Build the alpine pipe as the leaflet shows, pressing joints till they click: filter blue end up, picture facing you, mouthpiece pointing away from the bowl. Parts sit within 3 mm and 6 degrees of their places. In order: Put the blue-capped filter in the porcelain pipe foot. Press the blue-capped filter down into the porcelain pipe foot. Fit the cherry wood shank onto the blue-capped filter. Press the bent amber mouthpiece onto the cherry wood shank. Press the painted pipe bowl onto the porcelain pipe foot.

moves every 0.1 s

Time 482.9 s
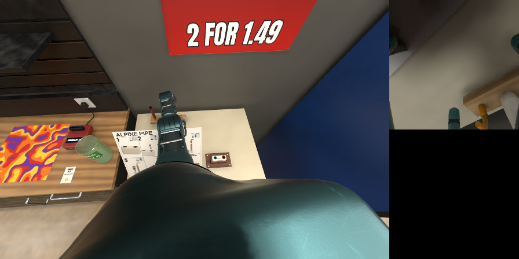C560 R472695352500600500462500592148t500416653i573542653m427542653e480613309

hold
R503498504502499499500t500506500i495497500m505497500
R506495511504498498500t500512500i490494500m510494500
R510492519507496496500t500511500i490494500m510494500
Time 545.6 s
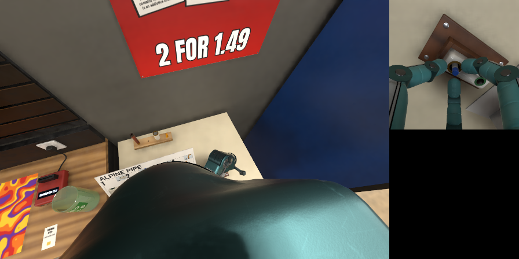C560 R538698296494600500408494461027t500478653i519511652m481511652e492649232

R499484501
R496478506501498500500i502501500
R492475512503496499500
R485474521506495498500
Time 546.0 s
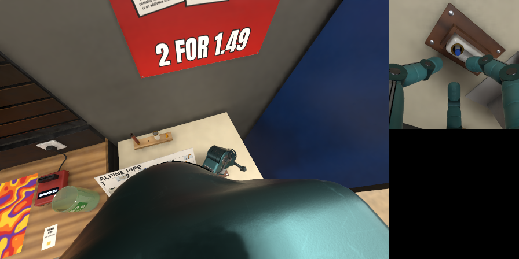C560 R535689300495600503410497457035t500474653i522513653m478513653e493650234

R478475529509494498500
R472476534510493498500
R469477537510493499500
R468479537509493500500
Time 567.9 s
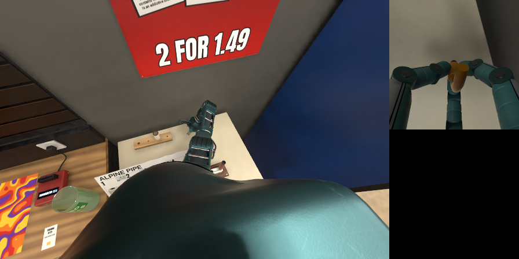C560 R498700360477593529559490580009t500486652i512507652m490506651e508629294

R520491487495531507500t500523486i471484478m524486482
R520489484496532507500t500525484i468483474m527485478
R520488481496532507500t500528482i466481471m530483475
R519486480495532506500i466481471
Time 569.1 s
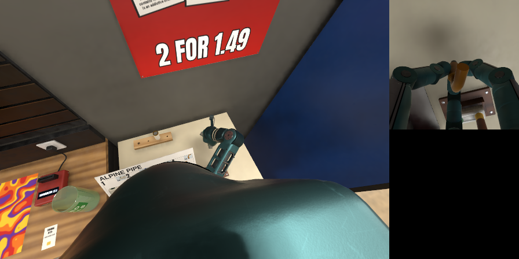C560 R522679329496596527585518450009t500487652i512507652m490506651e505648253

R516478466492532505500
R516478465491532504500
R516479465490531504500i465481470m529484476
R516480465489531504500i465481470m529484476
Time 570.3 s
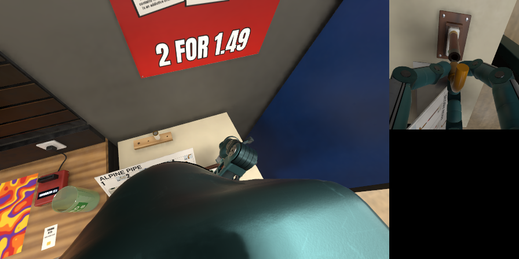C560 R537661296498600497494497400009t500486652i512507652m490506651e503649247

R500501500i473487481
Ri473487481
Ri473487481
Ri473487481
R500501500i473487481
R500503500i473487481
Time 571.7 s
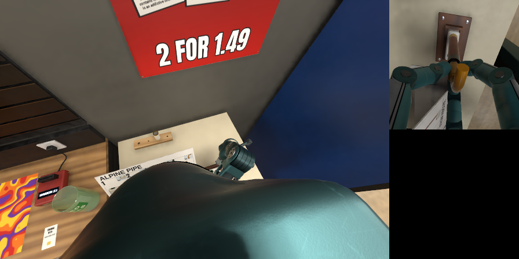C560 R537666296499600498495498400009t500486652i512507652m490506651e501650244

Rt500528481i465482470m529484477
R500502500i465482470m529484477
R500505500i465482470
R500509500i465482470m529484478
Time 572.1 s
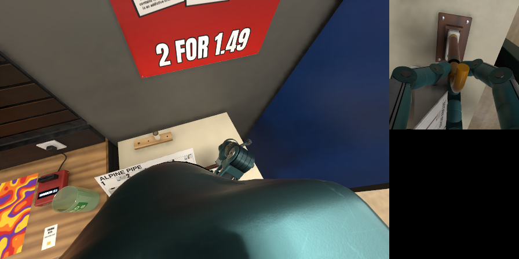C560 R537667296499600498495498400009t500487651i512507651m490506651e500650243

R500512500i465482470m529484478
R500513500i465482470m529484478
R500511500i465482470m529484478
Rt500527483i467481472m531482473
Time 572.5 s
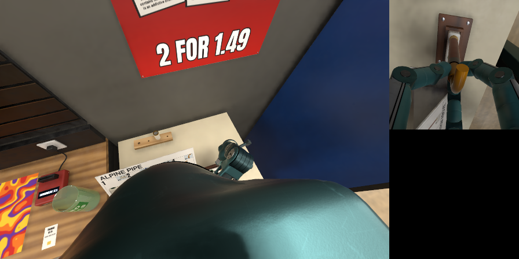C560 R538668297500600499495499400008t500487651i512507651m490506651e499650243

R500505500
R500500500
R500499500
hold
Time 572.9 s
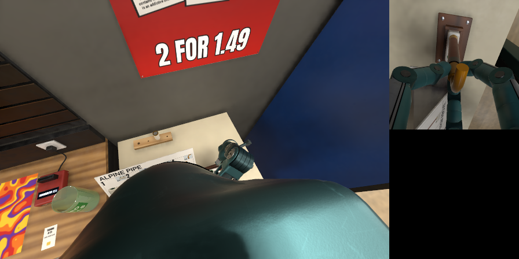C560 R537668295499600498495498400009t500487651i512507651m490505651e499650242

Rt500525485i469482476m528484477
Rt500520489i475486483m522487484
Rt500515492i481489488m517490489
Rt500505498i493496497m506496497
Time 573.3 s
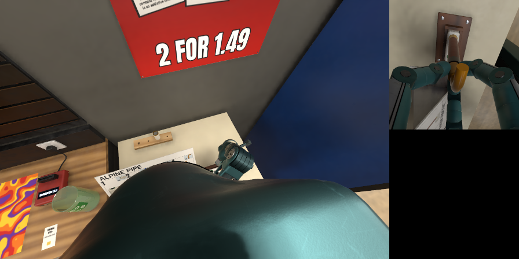C560 R537668296499600498495498400010t500486652i512507652m490506651e499650243

Rt500500499i500500499m500500499
Rt500499500i501500500m499500500
Rt500499499i501500499m499501499
Rt500498500i501501500m499501500
Rt500495500i505503500m494503500
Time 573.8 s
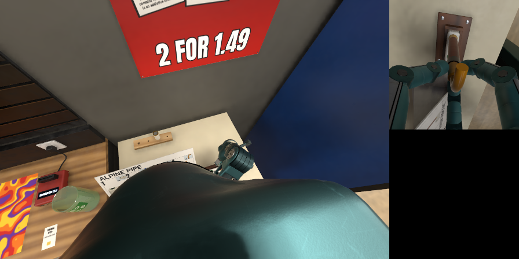C560 R537668296499600498495498400016t500483652i514508652m488507651e499650243

Rt500487500i511506500m489507501
Rt500487500i512507500m487508501
hold
hold
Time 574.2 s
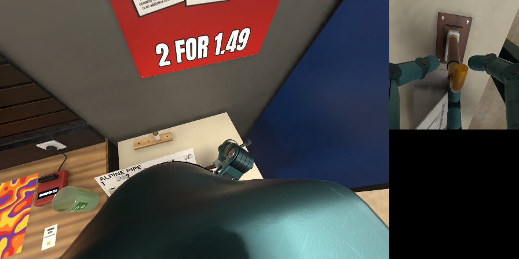C560 R537668296499600498495498400043t500469652i526515652m475515652e499650242

hold
Rm499501500
R496499497502498503500
R490498493504496506500
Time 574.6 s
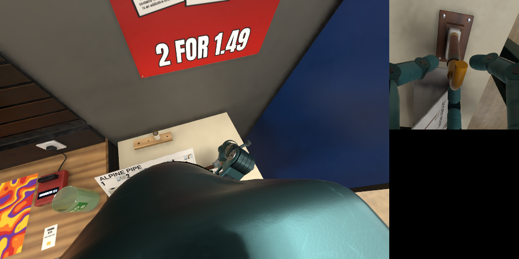C560 R536668295496600500497500400046t500469652i527516652m473515652e499650242

R484496490507494509500
R479494489510491512500
R474492492513487513500
R470488499516483512500
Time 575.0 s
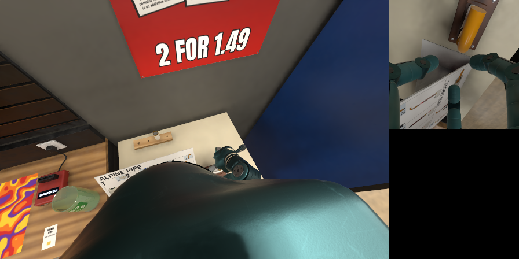C560 R525664292478597514511517402046t500469652i527516652m473515652e495650239

R471482514517479507500
R476477529517477501500
R482476540515477495500
R484476546512477490500
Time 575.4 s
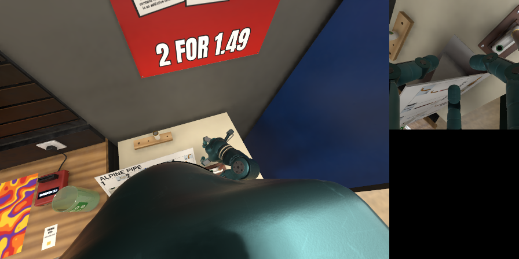C560 R515655305473592527543537418046t500469652i527516652m473515652e498650241

R483478549510478487500
R479481548510478485500
R470486544509478484500
R463491541508477484500
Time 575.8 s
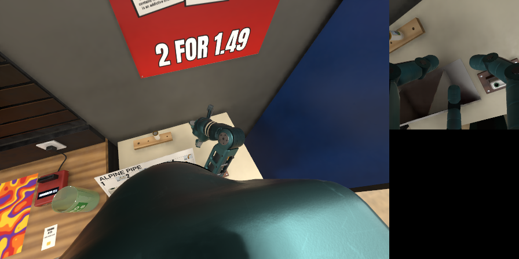C560 R505648324484594532575532442046t500469652i527516652m473515652e505648255

R457496536507477485500
R454501532506478486500
R453506529504479486500
R452509527502480486500
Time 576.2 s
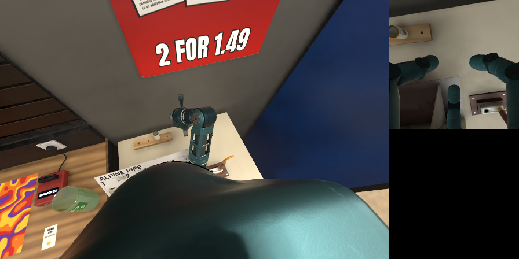C560 R486649338494594534595516472046t500469652i527516652m473515652e501646266

R450512524500480487500
R450515522499479488500
R451518520497479490500
R452522518496478491500
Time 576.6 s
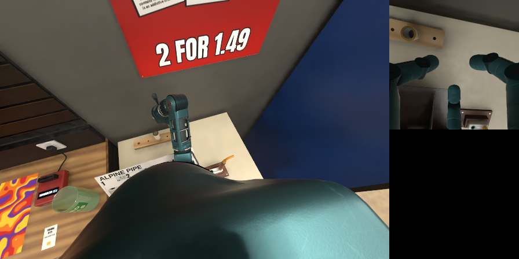C560 R465656347500595530600499502046t500469652i527516652m473515652e492641277

R454527514494476492500
R456531510492474493500
R462535505490473495500
R469537501490474498500
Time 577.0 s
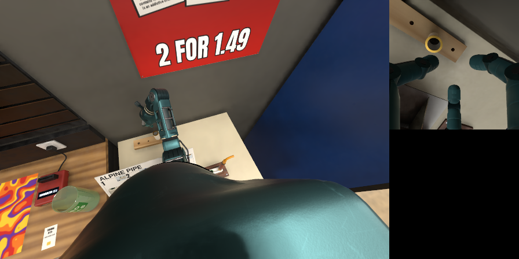C560 R447670350500599517591493541046t500469652i527516652m473515652e483635286

R478534498492477500500
R485529497494480501500
R491523496496485501500
R495517496498489500500
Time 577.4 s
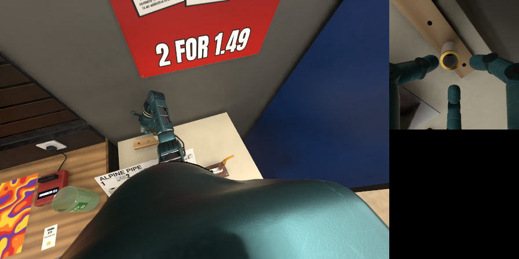C560 R441681348496600508578498562046t500469652i527516652m473515652e479630292

R499509498499494500500
R500502500
hold
hold
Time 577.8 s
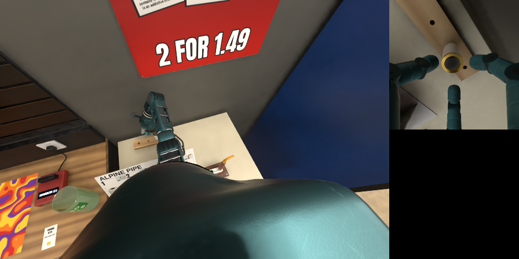C560 R441684348496600507575498567046t500469652i527516652m473515652e478629293

R500507500498500499500
R500515500496500497500
R500518500495500497500
R500517500496500498500
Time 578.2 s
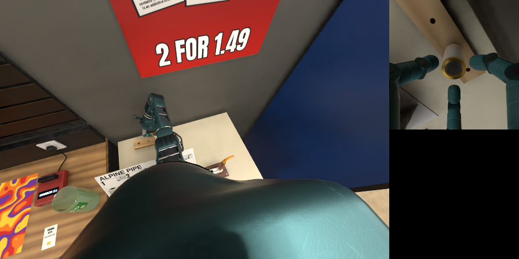C560 R441690348499600501575499567046t500469652i527516652m473515652e477626296

R500515500498500499500
R500511500
R500506500
R500501500500500500500
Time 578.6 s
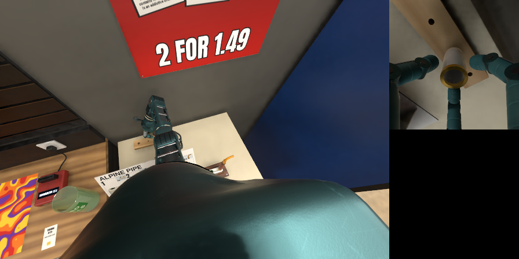C560 R441694348500600500575500567046t500469652i527516652m473515652e476624298

hold
R500500500
Rt500501500i498499500m502499500
R500501500t500504500i496498500m504498500
R500502500
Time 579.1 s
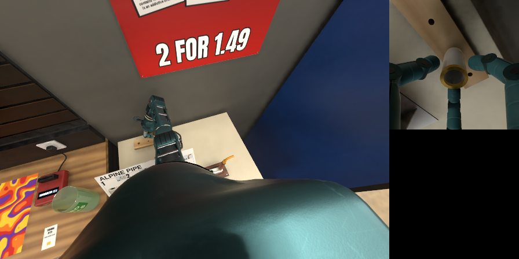C560 R441694348500600500575500567041t500471652i525514652m475514652e476623298

Rt500504500i496498500m504498500
Rt500504500i496498500m504498500
Rm504498500
Rt500504500i496498500m504498500
Ri496498500m504498500
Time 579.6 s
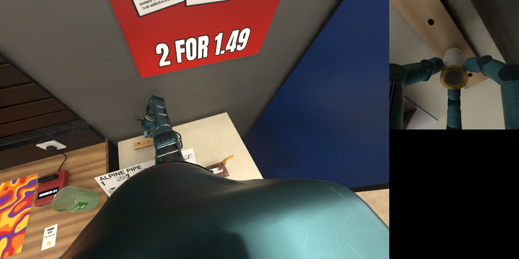C560 R441694348500600500575500567031t500476652i521512652m480512653e476623298

Rt500499500i499500499m501499499
Rt500510496i486492493m515491493
Rt500521489i474485483m527484482
R500499500t500528484i466481475m534480474
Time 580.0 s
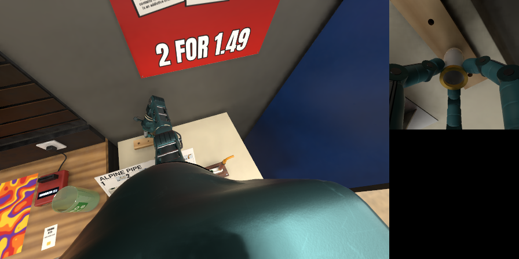C560 R441694348500600500575500567027t500478651i519511651m482511652e476623298

R500493500i467481476m533481475
R501486500
R502481500501503500500t500526486
R503478500502507500500
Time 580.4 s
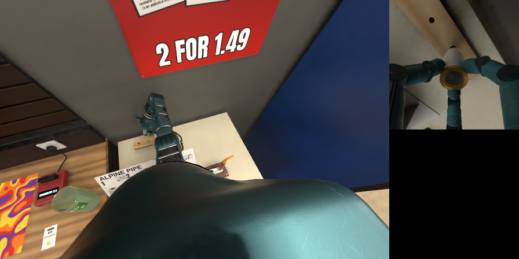C560 R442688348500600501577499564026t500478651i519511651m482510651e477625297

R507473501505512501500
R512467502507516501500
R519461501509520502500
R526458500511524503500
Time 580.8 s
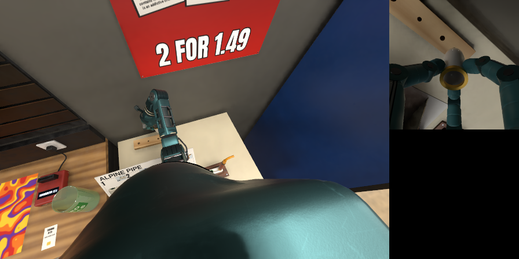C560 R448673349499599513591495542026t500478651i519511651m482510651e482633289

R533461497510525504500
R539465493509525506500
R544472489507524507500
R546477486505522507500
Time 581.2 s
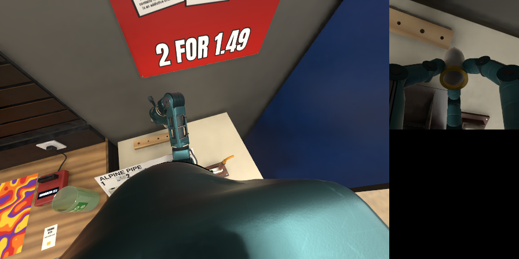C560 R465659345497596526600501506026t500478651i519511651m482510651e491640279

R548481484503521507500
R549485482502520508500
R549488481502520508500
R549490480501520508500
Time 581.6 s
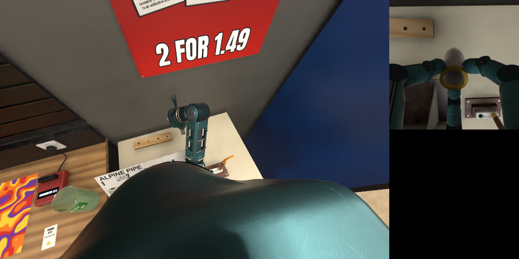C560 R486652337494595531596514476026t500478651i519511651m482510651e499645269

R549493478499520509500
R548497475498521510500
R543502470495523510500
R537508464492524511500
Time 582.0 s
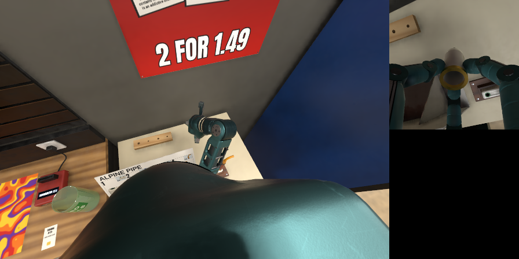C560 R505651325488595529580526446026t500478651i519511651m482510651e505647258

R527514459488525511500
R519519456485525509500
R514524456484524506500
R513527457484524502500
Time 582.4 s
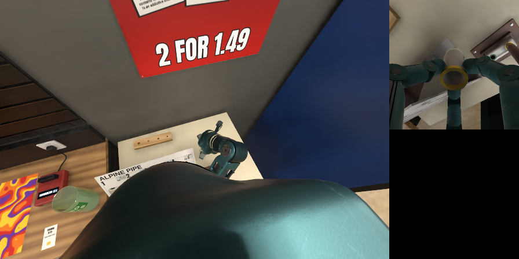C560 R514660306484598514551521417026t500478651i519511651m482510651e501650245

R515528461485524497500
R518528466488522493500
R519526475491518492500
R518524484494515492500
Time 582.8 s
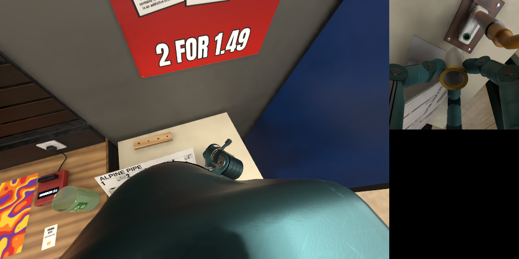C560 R521671293495600502524504403026t500478651i519511651m482510651e491649234

R516520493497511494500
R512515499499507496500
R507509501
R502504500
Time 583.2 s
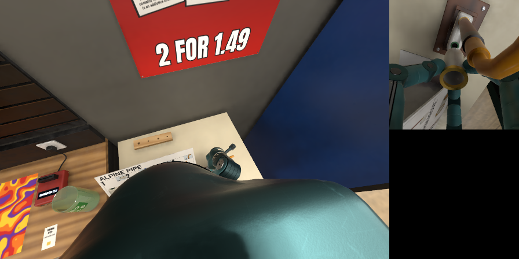C560 R526677292499600501516501401026t500478651i519511651m482510651e488649231

R500501500500500499500
hold
hold
R500503500500501500500
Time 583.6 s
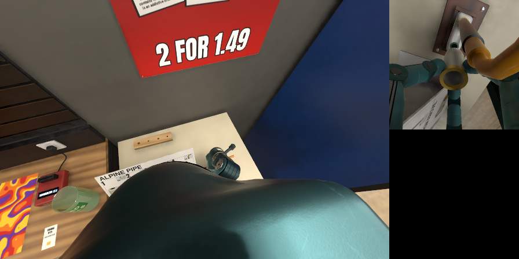C560 R526677292500600501515501401026t500478651i519511651m482510651e488649231

R500507500
R500508500500502500500
R500508500500502500500
R500508500
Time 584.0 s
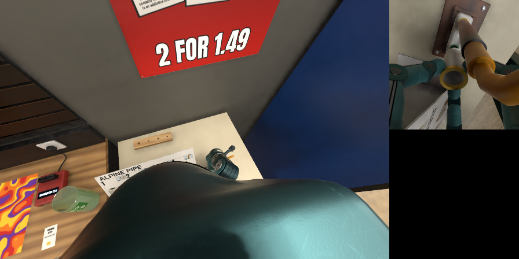C560 R526681292500600501513501401026t500478651i519511651m482510651e487649229

R500508500
R500507500
R500506500500501500500
R500504500
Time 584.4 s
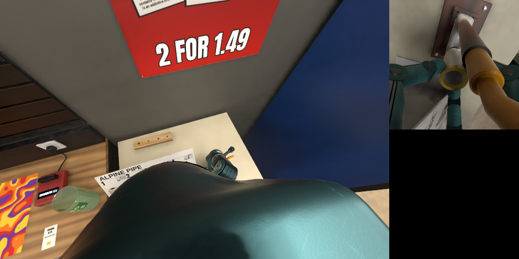C560 R526684292500600501512501401026t500478651i519511651m482510651e486648228

hold
hold
R500507500
R500512500
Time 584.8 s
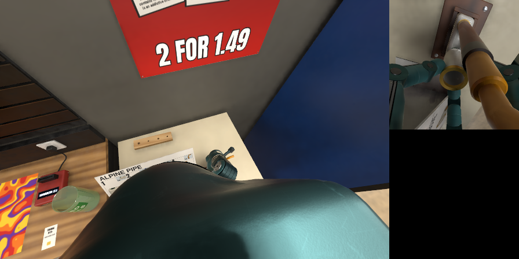C560 R526685292500600501512501401026t500478651i519511651m482510651e486648228

R500514499
R500513499i468481477m532481476
R500512500
R500509500
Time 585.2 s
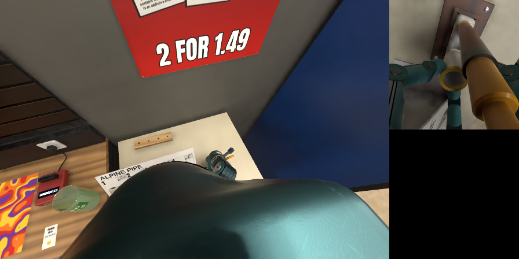C560 R526687293500600502512502401026t500478651i518511651m482510651e485648228

R500504500
R500499500
R500499500
hold
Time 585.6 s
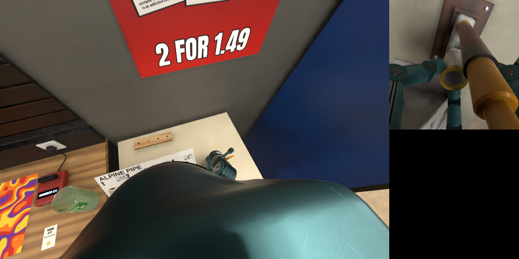C560 R525687292500600501512501401026t500478651i519511651m482510651e485648227

R500499499
hold
hold
R500500501t500521489i473484482m527484482
Rt500508497i489494495m511493495
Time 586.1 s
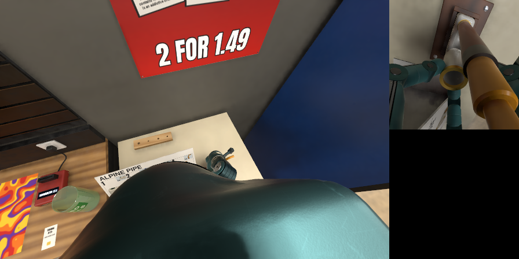C560 R526687292500600501512501401026t500478651i519511651m482510651e485648227

Rt500499500i500500501m500500501
Rt500499500i501500500m499500500
R500500500t500499500i501501500m499501500
R500499500t500498499i501501499m499501499
